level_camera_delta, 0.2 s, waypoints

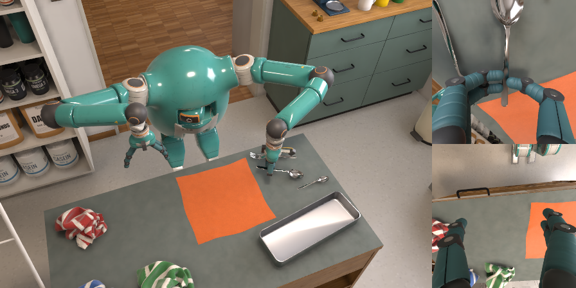R -262 1095 877, 0 100 0, 95 0 32, 126, tips 0 -75 146, 12 74 147, -12 74 147. L 204 1208 916, 0 100 1, -17 1 -98, 3, tips 0 12 129, 12 -8 130, -12 -8 129. Base. Camera 2101, -1 76 66, 100 1 0

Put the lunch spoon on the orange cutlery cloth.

R500500500 L487486490500495500497t500497498i500501499m500501499 B500500500
